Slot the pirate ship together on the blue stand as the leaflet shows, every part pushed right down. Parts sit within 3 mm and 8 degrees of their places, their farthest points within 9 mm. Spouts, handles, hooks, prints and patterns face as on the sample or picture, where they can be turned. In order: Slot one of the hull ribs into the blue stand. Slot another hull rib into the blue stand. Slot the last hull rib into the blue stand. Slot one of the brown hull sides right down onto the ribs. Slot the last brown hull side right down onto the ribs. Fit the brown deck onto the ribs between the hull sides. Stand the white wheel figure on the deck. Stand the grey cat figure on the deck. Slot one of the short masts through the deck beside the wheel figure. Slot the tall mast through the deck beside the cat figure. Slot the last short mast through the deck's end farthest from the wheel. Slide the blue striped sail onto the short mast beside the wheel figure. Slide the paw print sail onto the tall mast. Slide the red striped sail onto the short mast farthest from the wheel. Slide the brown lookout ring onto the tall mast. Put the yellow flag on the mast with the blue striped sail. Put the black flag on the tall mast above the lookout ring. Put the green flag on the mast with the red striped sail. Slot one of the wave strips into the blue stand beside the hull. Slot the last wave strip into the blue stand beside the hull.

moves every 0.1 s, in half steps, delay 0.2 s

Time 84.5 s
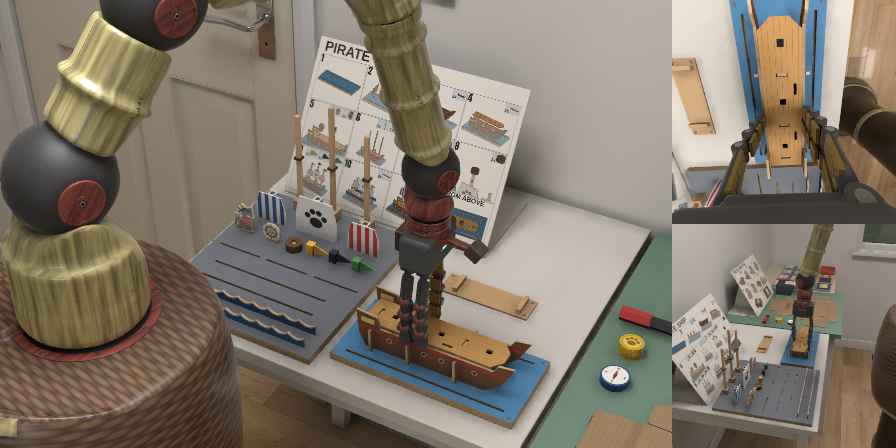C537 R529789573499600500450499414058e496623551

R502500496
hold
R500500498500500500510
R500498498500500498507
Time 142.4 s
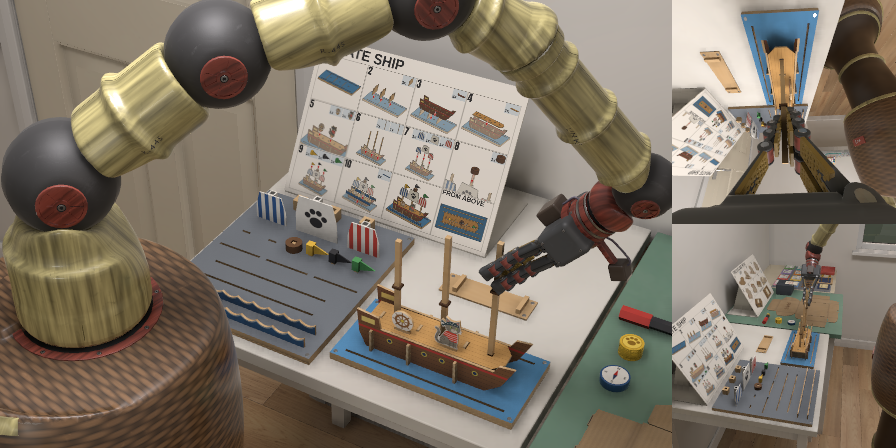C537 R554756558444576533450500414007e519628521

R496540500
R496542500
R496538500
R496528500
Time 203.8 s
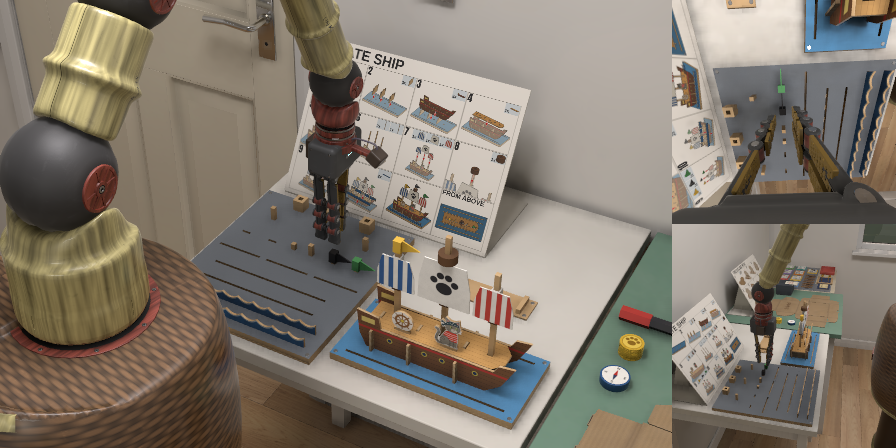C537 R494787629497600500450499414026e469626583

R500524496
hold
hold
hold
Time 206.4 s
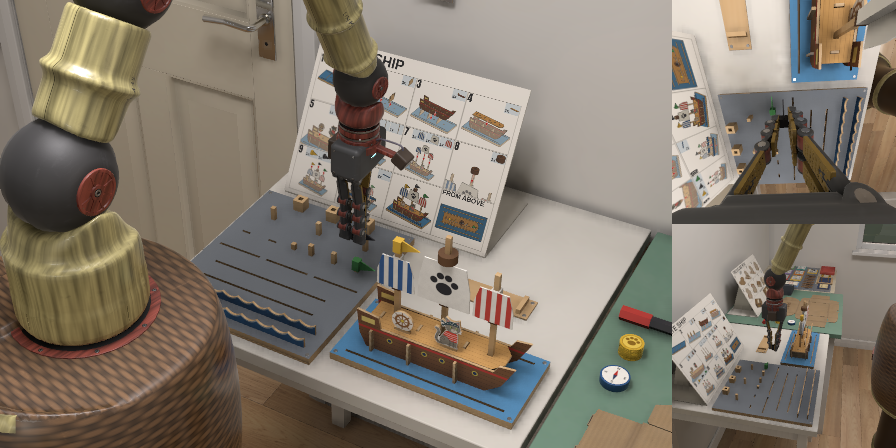C537 R505774613498600502449500414013e473616572

R550426424496500498500
R552426424
R552424424
R552424424
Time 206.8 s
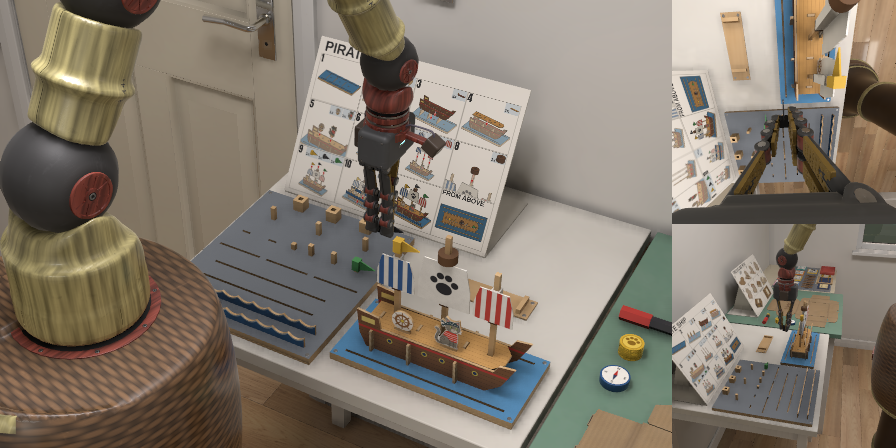C537 R515759598499600501449500414013e475604558

R552424424
R552426424
R552426424498500498500
R548442432
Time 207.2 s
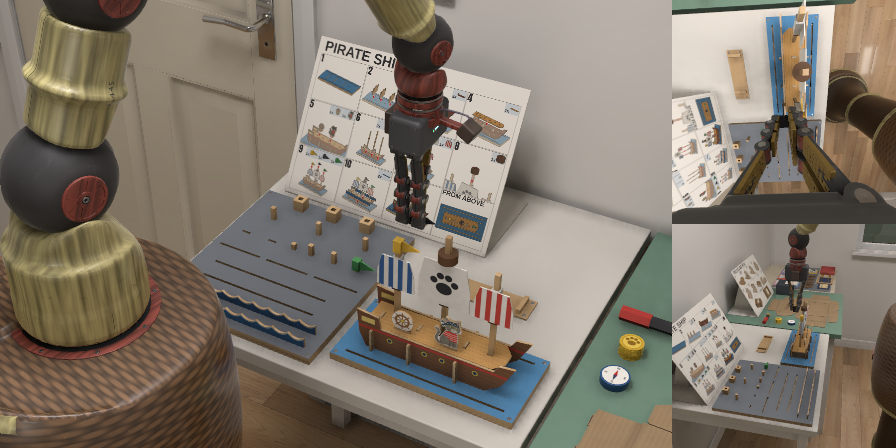C537 R526744583499600501450500414013e475594545

R541466441
R527496460496500500500
R513514483
R502518496
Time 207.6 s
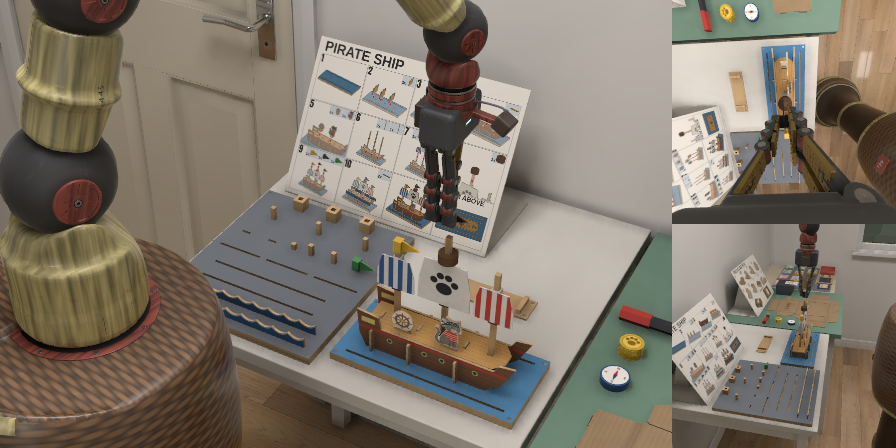C537 R535735570500600501449500414013e474588534

hold
hold
hold
hold
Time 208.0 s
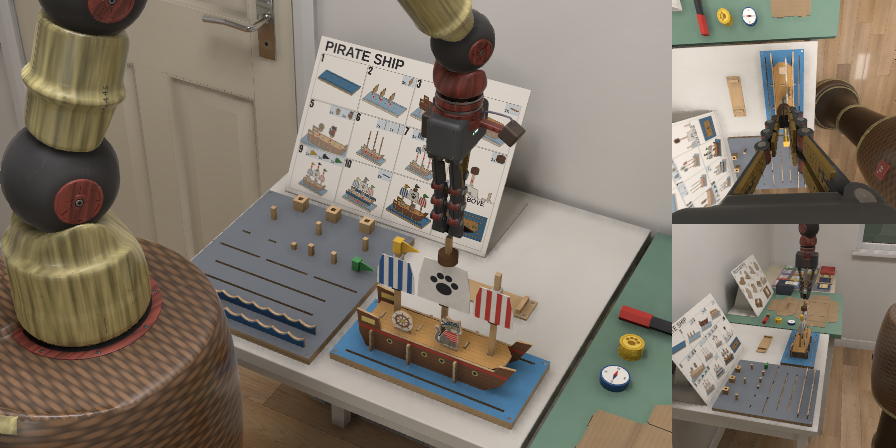C537 R537738569500600499450499414013e477590534

hold
hold
R496498502
hold
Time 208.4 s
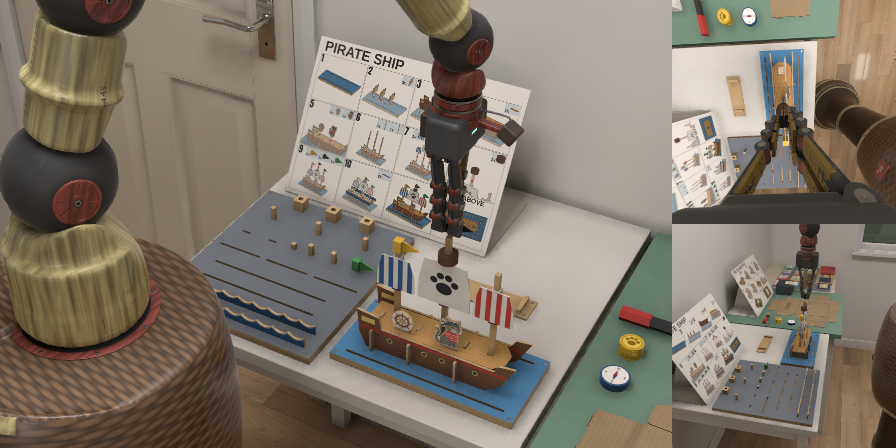C537 R537738568500600499450499414013e476589534

hold
hold
R498498500
hold
R498506498
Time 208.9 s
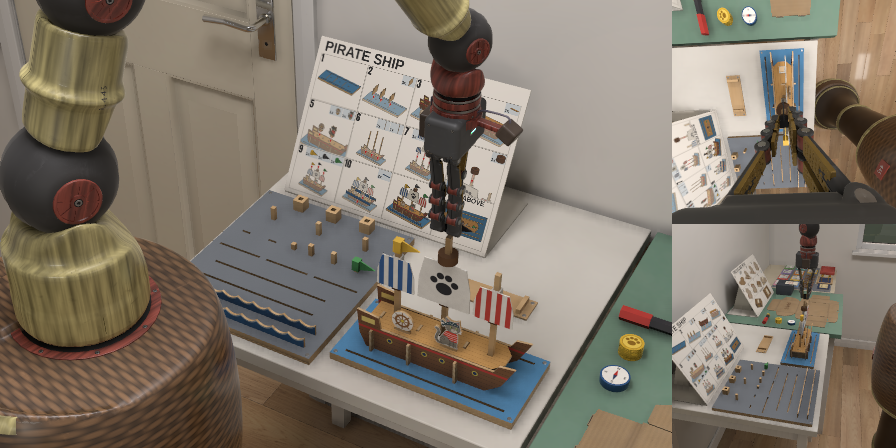C537 R536738569500600499450499414013e476589534

R500512498
R500516498
R500514498
R496516498
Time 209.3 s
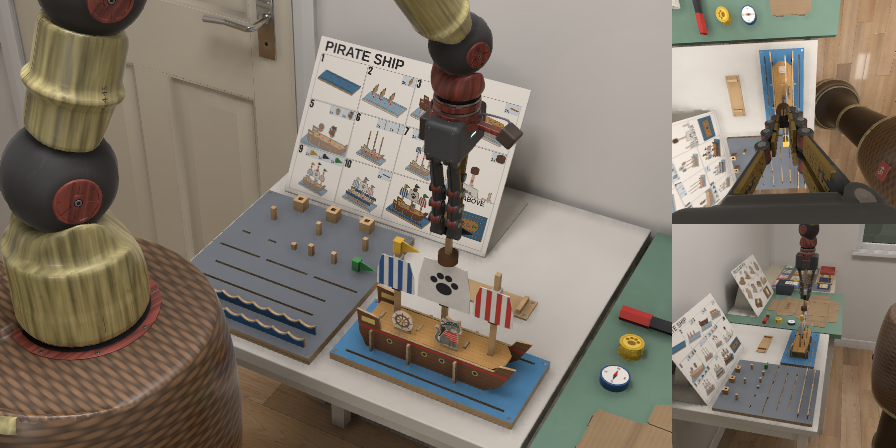C537 R536740569500600499450499414013e477590535

R494518498
R494520498
R496518498
R498512498
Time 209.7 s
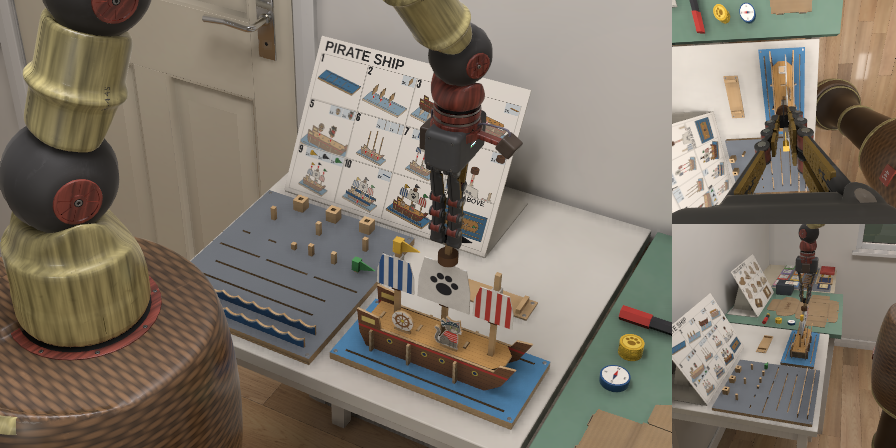C537 R536743569500600499450499414013e479592536

R498504498502498500504
R496502498
R496500498500500500500
hold
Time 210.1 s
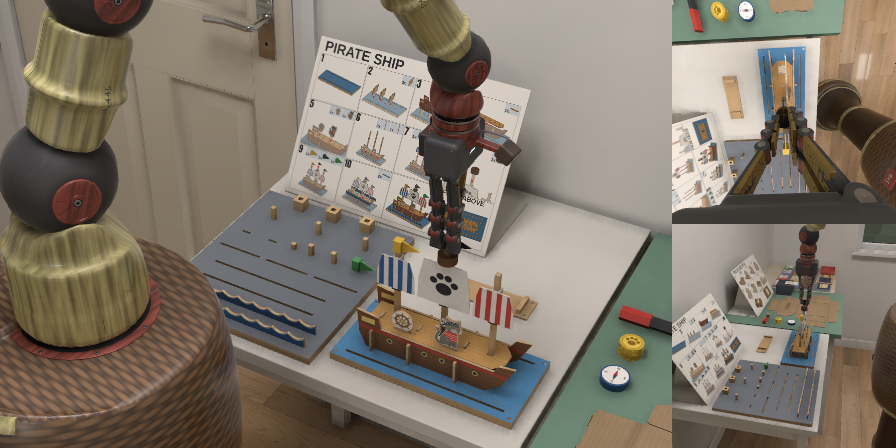C537 R536745569500600500450500413013e480593536

Re513494513
hold
hold
hold
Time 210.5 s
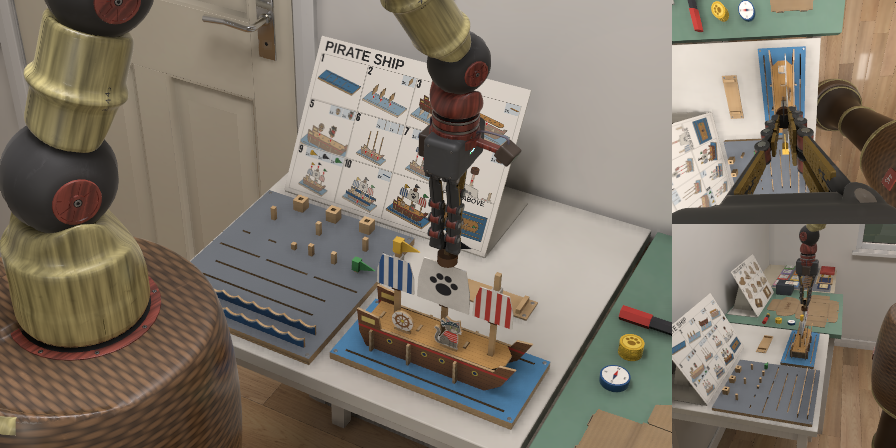C537 R536745568500600500450500413013e480593537

hold
R496500498500500500510
hold
hold
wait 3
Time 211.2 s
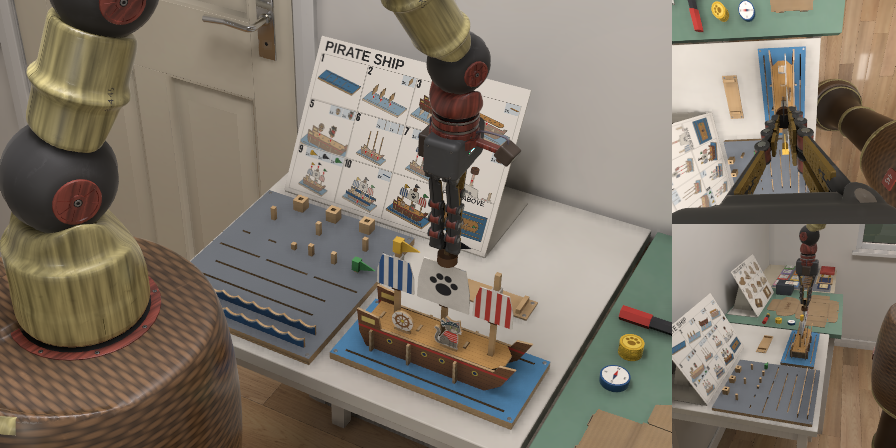C537 R536745568500600500450500413013e481593537

hold
hold
R498488500
R498478500
